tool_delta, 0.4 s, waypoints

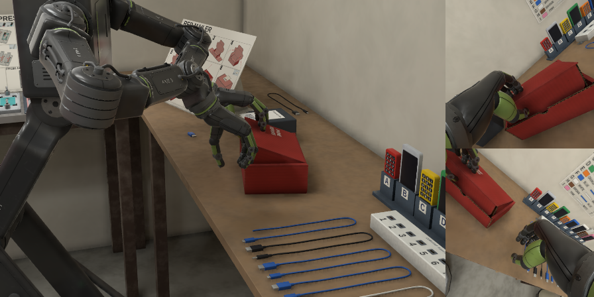R 15 542 1375, -1 100 1, 97 1 23, 29, tips 15 25 124, 21 69 125, 4 69 126, -13 69 121, -28 71 109. L 72 559 1627, 42 91 1, -91 42 -3, 41, tips 14 -18 125, 21 -73 125, 4 -75 125, -12 -71 121, -27 -70 110. Base. Camera 1471, 0 35 94, 100 1 0

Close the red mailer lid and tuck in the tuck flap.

R500500500500500500499t500500500i500500500m500499500r500499500l500500500 L499505498490500500514t500507500i500491500m500492500r500489500l500488500 B500500500
